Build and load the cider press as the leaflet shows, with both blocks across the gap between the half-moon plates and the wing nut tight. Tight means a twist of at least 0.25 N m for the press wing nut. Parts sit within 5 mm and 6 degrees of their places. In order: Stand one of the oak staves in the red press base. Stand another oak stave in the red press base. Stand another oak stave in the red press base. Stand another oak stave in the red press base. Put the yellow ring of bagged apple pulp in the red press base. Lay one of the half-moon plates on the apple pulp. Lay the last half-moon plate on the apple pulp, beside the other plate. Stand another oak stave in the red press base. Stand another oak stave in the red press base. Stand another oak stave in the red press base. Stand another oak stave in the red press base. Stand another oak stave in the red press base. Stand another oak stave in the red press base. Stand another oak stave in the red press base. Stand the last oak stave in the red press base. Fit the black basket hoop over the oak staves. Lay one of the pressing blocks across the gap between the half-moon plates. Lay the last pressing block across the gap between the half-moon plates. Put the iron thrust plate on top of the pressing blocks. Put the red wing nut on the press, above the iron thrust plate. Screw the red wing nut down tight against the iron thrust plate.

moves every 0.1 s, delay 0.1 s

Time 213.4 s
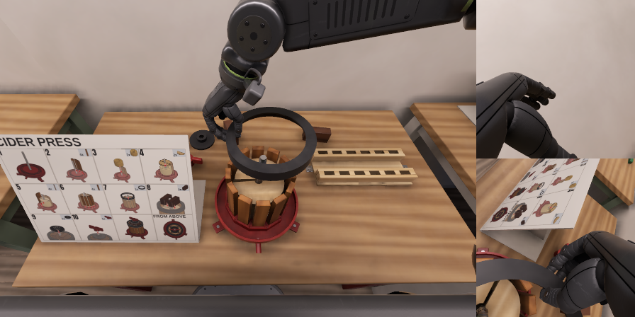C554 R493581316531595493408531522012t513529604i520553605m505553605r492536547l482535543e570509297 L397542330527579555466562429080t513510603i518411604m503410605r489410602l476412586e370546221 E500554

R498526492
hold
hold
hold
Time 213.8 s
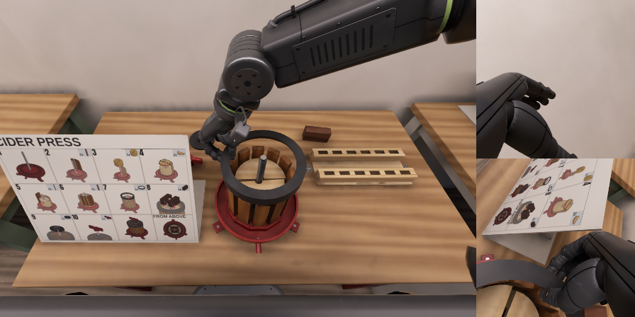C554 R492589313530595492408531525012t513528604i520553605m505553605r492536547l482535543e568510298 L397542330527579555466562429080t513510603i518411604m503410605r489410602l476412586e370546220 E500554

R501499498500500499500
hold
R501499499
R501501500500500500500
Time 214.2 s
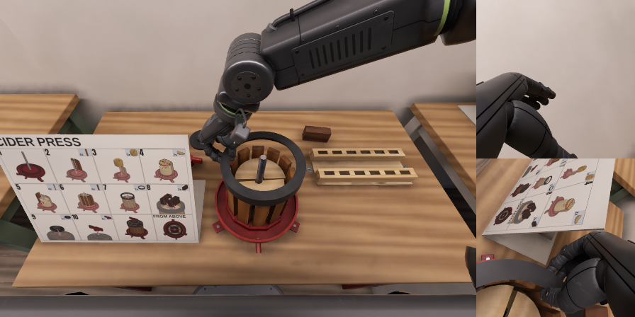C554 R492589313530595492408531525012t513529604i520553605m505553605r492536547l482535543e568510298 L397542330527579555466562429080t513510603i518411604m503410605r489410602l476412586e370546220 E500554

R501502500501500501500
R501503500502500502500
R502503499502500503500
R502504499502500503500
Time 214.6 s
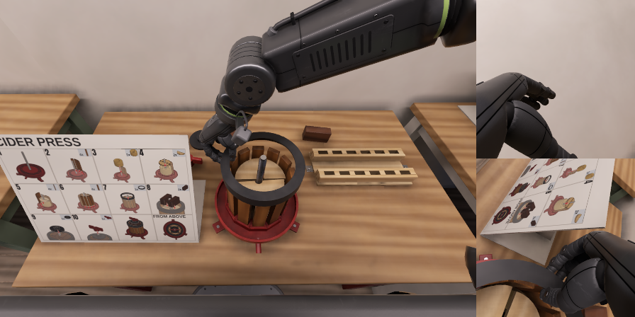C554 R492590313528596493408529525012t513529604i520553605m505553605r492536547l482535543e568511298 L397542330527579555466562429080t513510603i518411604m503410605r489410602l476412586e370546220 E500554

R502504499
R501505500501500502500
R501505500e498500501
R501506499
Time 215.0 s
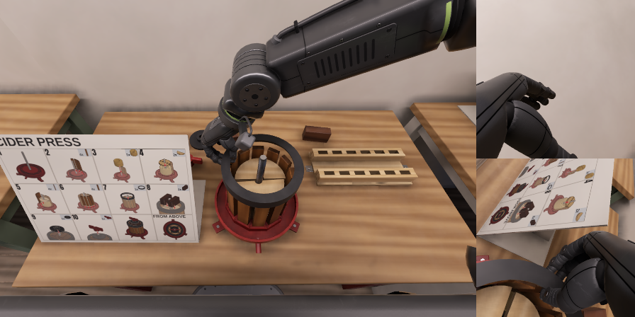C554 R492592314525597495407526525012t513529604i520553605m505553605r492536547l482535543e569511298 L397542330527579555466562429080t513510603i518411604m503410605r489410602l476412586e370546220 E500554

R501506499t500520492
R501507498
R501507499
R501506499
